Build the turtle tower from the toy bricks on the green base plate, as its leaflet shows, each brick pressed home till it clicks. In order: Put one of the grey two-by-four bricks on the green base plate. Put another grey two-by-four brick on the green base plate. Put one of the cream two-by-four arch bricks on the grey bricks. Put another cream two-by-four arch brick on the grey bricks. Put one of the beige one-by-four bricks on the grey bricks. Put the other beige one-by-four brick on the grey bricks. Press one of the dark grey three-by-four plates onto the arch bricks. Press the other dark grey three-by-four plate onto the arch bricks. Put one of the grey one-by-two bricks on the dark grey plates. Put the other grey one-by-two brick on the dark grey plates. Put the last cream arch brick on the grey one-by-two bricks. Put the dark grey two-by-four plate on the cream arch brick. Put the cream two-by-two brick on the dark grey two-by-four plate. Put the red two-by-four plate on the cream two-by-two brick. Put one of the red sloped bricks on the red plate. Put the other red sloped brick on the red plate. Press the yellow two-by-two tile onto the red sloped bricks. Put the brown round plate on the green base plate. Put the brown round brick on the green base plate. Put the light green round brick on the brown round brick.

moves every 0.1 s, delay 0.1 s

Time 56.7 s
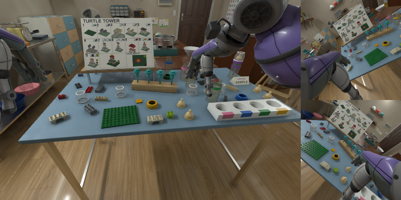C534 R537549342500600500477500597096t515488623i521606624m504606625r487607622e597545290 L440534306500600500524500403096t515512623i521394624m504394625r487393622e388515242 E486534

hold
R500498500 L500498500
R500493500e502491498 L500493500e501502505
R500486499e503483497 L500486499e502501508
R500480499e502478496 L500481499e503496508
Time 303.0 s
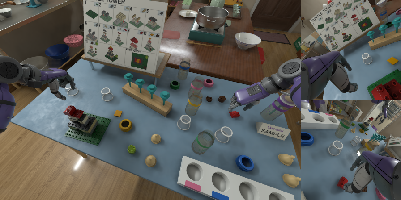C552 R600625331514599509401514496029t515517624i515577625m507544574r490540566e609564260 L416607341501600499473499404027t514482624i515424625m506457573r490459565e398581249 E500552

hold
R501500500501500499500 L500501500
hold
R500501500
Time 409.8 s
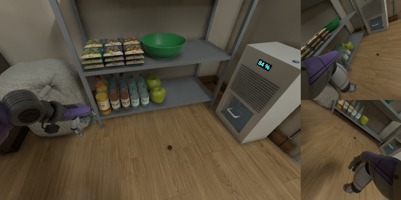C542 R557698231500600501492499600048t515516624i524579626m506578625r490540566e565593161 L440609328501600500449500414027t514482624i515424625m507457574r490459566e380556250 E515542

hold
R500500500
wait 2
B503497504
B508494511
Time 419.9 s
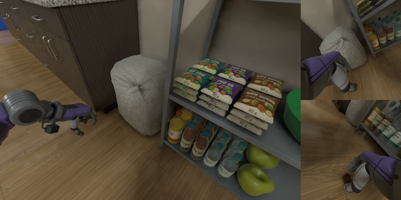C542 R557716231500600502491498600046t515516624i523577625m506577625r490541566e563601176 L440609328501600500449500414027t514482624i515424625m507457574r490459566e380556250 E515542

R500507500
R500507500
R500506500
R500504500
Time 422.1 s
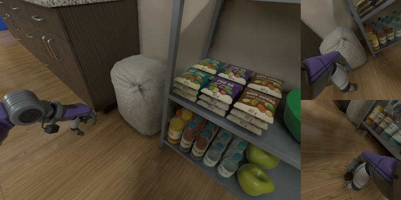C542 R557720231500600502491498600026t515524625i523565625m506564626r490541566e562603181 L440609328501600500449500414027t514482624i515424625m507457574r490459566e380556250 E515542

Rt500502499i501500500m500498499
Rt501508498i500498499m500496498r500500499
Rt501513497i499496499m500493498r500500497
Ri499495499
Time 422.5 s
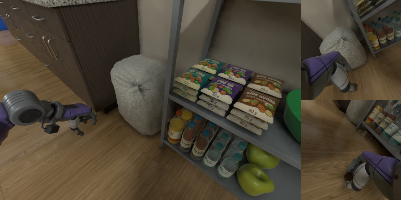C542 R557720231500600502491498600025t515525624i524565625m506564625r490541565e561603181 L440609328501600500449500414027t514482624i515424625m507457574r490459566e380556250 E515542

Rt501512498r500500497
Rt501513497i499495498r500500497
hold
Rm499493498r500500497
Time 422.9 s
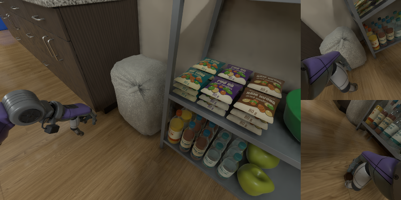C542 R557720231500600502491498600023t515525624i523564625m507563625r490541561e562603181 L440609328501600500449500414027t514482624i515424625m507457574r490459566e380556250 E515542

Rr500501497
R500499500
R500497499t501507499i500498500m500497499r500501498
R500496499
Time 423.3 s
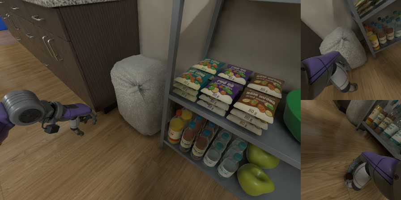C542 R557719231500600502491498600018t515529623i523563624m506562625r490542558e562603180 L440609328501600500449500414027t514482624i515424625m507457574r490459566e380556250 E515542

R500494499t501506499i500498500m500496498
R500492499t500506499i500497500m500495499
R500490500500501501500t500506499i500496500m500496499r500501500
R500489500t499497502i501500501m501500502r500498509
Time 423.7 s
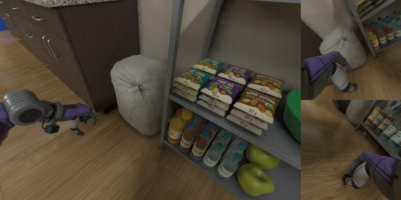C542 R557716231500600501492499600007t516536622i523560625m506557624r490542558e563601176 L440609328501600500449500414027t514482624i515424625m507457574r490459566e380556250 E515542

R500489500t499498502i501497501m500498502
Rt499499502i500497501
Rt500503501i500495500m500495500r500500502
R500500501t500505500i500494500m500495500
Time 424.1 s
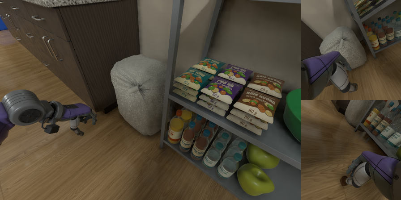C542 R557713231499600501492499600004t515536625i524556626m506554626r490540566e563600173 L440609328501600500449500414027t514482624i515424625m507457574r490459566e380556250 E515542

Rt500506500i500494500
R500500500t500506500
Rt500504500
R500499500t501505498i499496498m500497498r500500499
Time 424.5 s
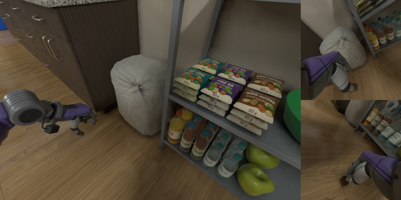C542 R557713231499600502492498600000t515541625i524551626m506551626r490540566e563600173 L440609328501600500449500414027t514482624i515424625m507457574r490459566e380556250 E515542

R500499501500499499500t501508497i499495498m500496498r500501498
Rt501510496i498494498m500494497r500500497
R500500500t500504499i499498499m500498499r500500497
Rr500500497
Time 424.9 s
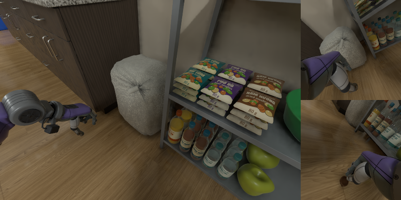C542 R557713231500600502491498600000t515542624i523550626m507550625r490540563e563600173 L440609328501600500449500414027t514482624i515424625m507457574r490459566e380556250 E515542

Rt500503499r500500497
Rt501503499i501500500r500501498
Ri500501500r500501500
Rt501504499
hold
Ri501501500
Ri501501500
Rr500499501
Rt500503499
Ri500502500
Rr500500501
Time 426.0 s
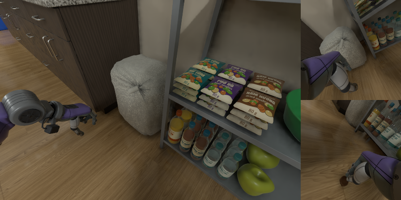C542 R557713231500600502491498600000t514540624i523548625m506550625r490541563e563600173 L440609328501600500449500414027t514482624i515424625m507457574r490459566e380556250 E515542

hold
Rt501504498i501501500
Rr500500499
hold
Rt501505499i501504501
R500501500t500501500m500502500
R500501499501500501500t500490501i502516503m500512501r500500502
R500502499t500479500i502524501m501525502r500500504
R500502499t500477500i501526500m500519500
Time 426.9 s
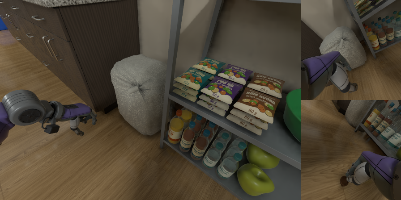C542 R557713231499600502491498600004t514536625i524553627m506556625r490540563e564600173 L440609328501600500449500414027t514482624i515424625m507457574r490459566e380556250 E515542

R499502500i500517499m500516500
R500503499t500493500i499509498m499507499
R500503499
R500503499
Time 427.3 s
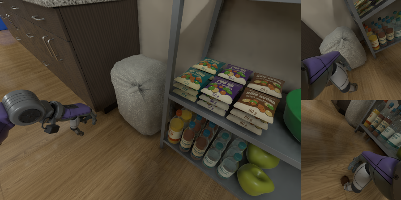C542 R557715230499600502491497600045t514516625i524576625m506576625r490541566e563600175 L440609328501600500449500414027t514482624i515424625m507457574r490459566e379556250 E515542

R500503499
R500503499
hold
R499502499
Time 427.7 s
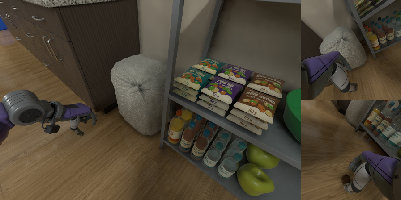C542 R557716230499600502491497600045t514516625i524576625m506577625r490541566e563601176 L440609328501600500449500414027t514482624i515424625m507457574r490459566e380556250 E515542

R500503499
R500503499
R500502499
R500502499
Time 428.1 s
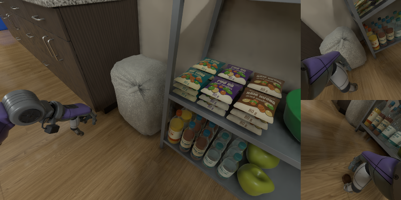C542 R557717230499600502491497600045t514516625i524576625m506577625r490541566e563601176 L440609328501600500449500414027t514482624i515424625m507457574r490459566e379556250 E515542

R500504500
R500505500
R500506501
R500506500
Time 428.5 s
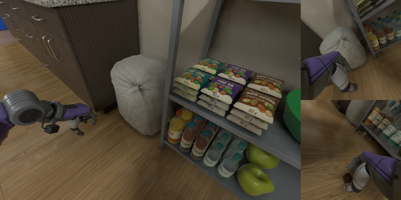C542 R557719230499600502491497600045t514516625i524576625m506577625r490541566e562602179 L440609328501600500449500414027t514482624i515424625m507457574r490459566e380556250 E515542

R500506500
R500505500
R500503500
R500503499t501501500
